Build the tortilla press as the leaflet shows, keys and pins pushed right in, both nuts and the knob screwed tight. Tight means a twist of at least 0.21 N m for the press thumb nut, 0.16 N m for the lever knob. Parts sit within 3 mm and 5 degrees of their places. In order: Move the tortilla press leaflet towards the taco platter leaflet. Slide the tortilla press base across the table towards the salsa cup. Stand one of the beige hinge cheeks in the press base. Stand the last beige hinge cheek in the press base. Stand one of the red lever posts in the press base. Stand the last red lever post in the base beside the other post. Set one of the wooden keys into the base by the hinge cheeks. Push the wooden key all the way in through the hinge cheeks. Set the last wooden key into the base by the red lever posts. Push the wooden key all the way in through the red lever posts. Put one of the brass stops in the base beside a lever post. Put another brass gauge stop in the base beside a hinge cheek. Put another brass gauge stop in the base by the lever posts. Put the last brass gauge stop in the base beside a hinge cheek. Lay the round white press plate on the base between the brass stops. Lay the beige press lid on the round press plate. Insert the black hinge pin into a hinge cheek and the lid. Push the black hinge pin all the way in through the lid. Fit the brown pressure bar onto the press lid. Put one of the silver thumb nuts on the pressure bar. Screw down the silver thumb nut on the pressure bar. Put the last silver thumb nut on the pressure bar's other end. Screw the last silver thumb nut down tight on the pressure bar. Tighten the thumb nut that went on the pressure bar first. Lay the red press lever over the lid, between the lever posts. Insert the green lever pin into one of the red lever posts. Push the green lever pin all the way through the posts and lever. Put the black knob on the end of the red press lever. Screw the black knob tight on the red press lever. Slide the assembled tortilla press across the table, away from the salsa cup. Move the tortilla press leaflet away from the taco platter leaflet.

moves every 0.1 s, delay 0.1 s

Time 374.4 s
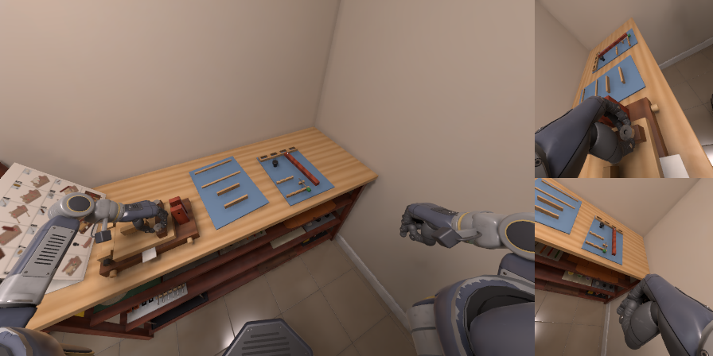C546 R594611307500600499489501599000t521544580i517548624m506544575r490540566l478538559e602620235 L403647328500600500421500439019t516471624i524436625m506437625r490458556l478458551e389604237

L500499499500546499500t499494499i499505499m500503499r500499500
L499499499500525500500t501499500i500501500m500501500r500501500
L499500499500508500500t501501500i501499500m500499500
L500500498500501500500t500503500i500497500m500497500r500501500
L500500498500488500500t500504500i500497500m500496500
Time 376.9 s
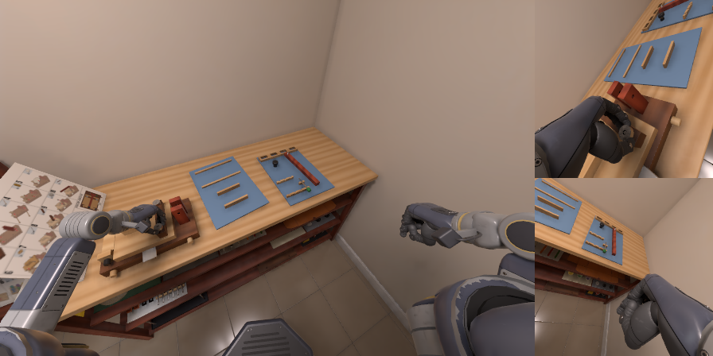C546 R594611307500600499489501599000t521544580i517548624m506544575r490540566l478538559e602620235 L404647328500600500474500403018t517470623i523437625m506435624r490460561l479460555e393609228

L498500500500552500500t500477492l500500498
L498499500501554499500t500479492i498512496r500499497l500499498
L499499500501555499500t499480493i498511497m499509497l500499498
L499499500501555499500t499483494i498509497m499508497e494476552
L499499500501542499500t499492498i499505499m500504499
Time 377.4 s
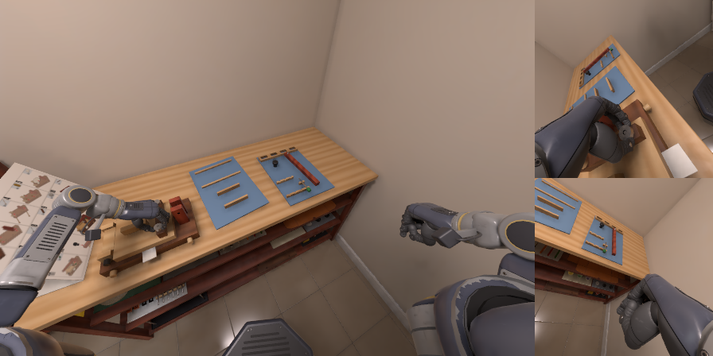C546 R594611307500600499489501599000t521544580i517548624m506544575r490540566l478538559e602620235 L404647328500600500405500470018t517469623i524437625m506435624r490459558l478459552e386597248

L500499500500521500500t500501500i500501500m501500500r500501501l500501501
Lt500502500i500499500m501499500
L500500499500500500500t500503500i500498500m500497500
L500500499500484500500t499503500i500497500m500496500
L500500499500462500500m500497500e499514463
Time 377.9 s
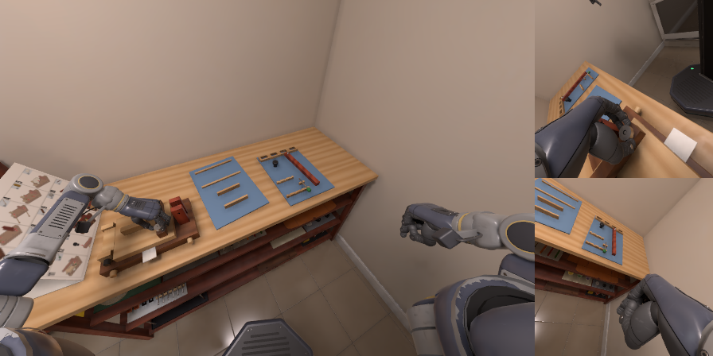C546 R594611307500600499489501599000t521544580i517548624m506544575r490540566l478538559e602620234 L403647328500600500402500478025t517473624i524434625m506432625r490460559l478460553e386596250

L500499498500449500500t500501500m500500499
L500499497500446500500i500499499m500501500
L501499498500448500500i500500499m500501500e510517460
L502499499500450500500
L501500500500452499500
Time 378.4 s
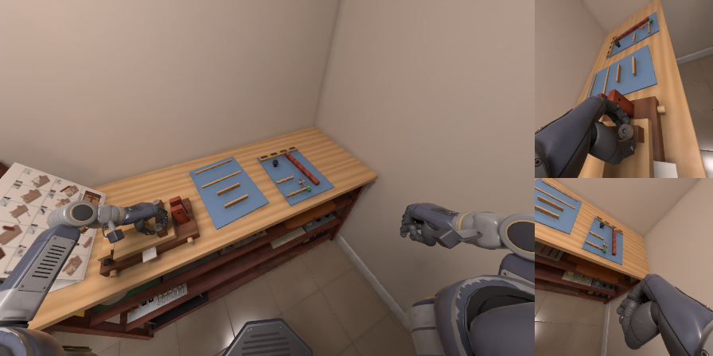C546 R594611307500600499489501599000t521544580i517548624m506544575r490540566l478538559e602620235 L403647328500600500454500411027t517474624i524432625m506431625r490460559l478460553e389604231

L501500500500452499500
L501499500500452500500t500501500r500500501l500500501
L500499499500449501500t499502500i500499500m500499500r500500503l500500503
L500499499500450500500t498498501i500502501m500503501r500500507l501501506
L500499499500469500500i500503501
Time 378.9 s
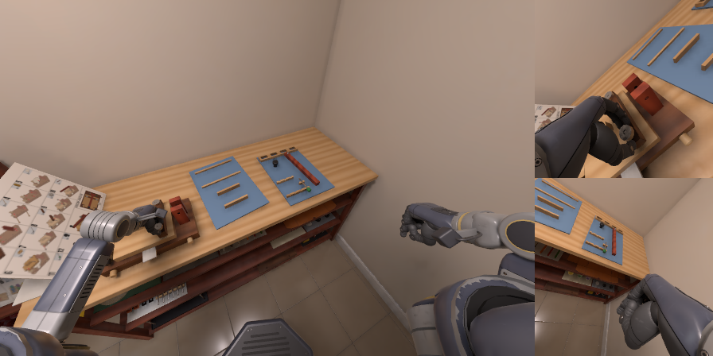C546 R594611307500600499489501599000t521544580i517548624m506544575r490540566l478538559e602620235 L404646328501600501551501414028t516475624i524432625m506432625r490460562l478461556e402619231

Lt499497500m500504500
L499501498499498501500t500493499i499503499m500503499
L499501498499499500500t501480494i498509497m500509496r500499498l500499498
L500501499499499500500t502476492i498511497m499510496r500500497
Lt502479493i499510497l501500497
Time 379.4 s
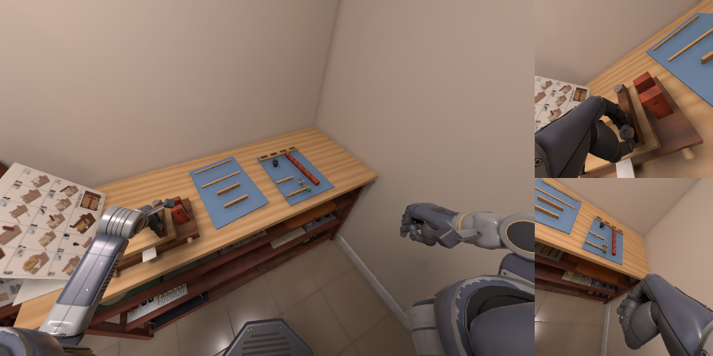C546 R594611307500600499489501599000t521544580i517548624m506544575r490540566l478538559e602620235 L404647328501600501560500420020t515470624i523435625m507436624r490460565l479461558e403620233

L499500499i499511497m499510496r500500497l501500498
Lm500509497r500500497l501500498
Lt502481494i498510497l500500498
Lt502483495i498508498m500507498r499500497l500500498
L500500499500512500500l500500498e493494491
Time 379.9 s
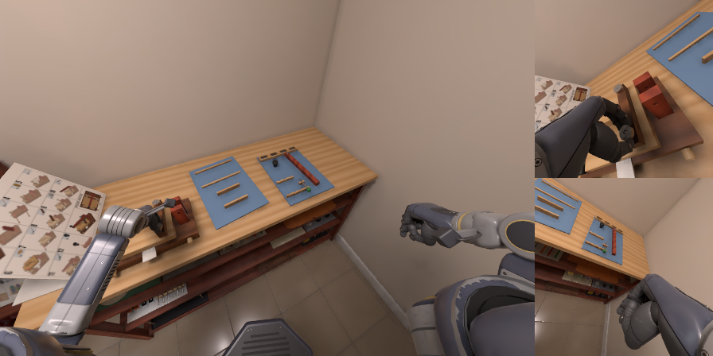C546 R594611307500600499489501599000t521544580i517548624m506544575r490540566l478538559e602620235 L404647328500600500560500420019t515470624i524436625m506436625r491460561l479460555e403620233

L500500499500535500500t502484495r500499497l500499498
L499501498500549500500t501485495r500499498l500499498
L499501498500550500500t501486496i500508498m500506498
L500501499500548499500t500488497i500507498m500505498r500499499l500499499
L500501499500548499500l500499499
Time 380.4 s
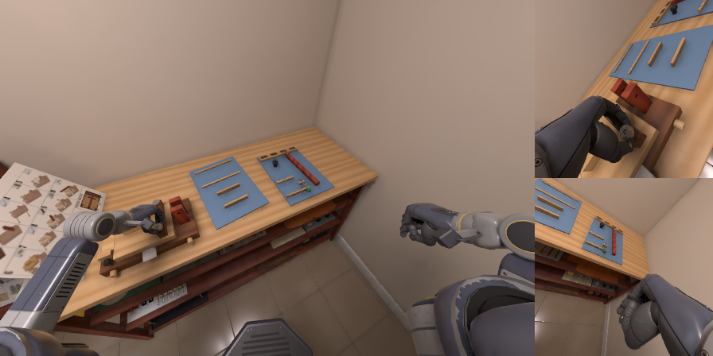C546 R594611307500600499489501599000t521544580i517548624m506544575r490540566l478538559e602620235 L404647328500600500493499400019t516470624i524435625m506436625r490459557l479459552e394610226

L500500499501548500500r500499499
L500500499501551500500r499499499
L500500499500554499500
L500500499500555499500e493479549
L500500499501553500500t499491497i499506498m500504498r500499500
